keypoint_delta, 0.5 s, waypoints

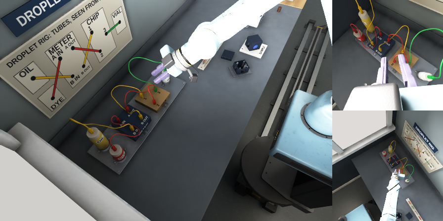R -59 497 426, -78 61 -18, -27 -7 96, 22. Camera 1545, -5 85 52, 100 6 0

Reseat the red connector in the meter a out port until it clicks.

R402563474518519499518523499
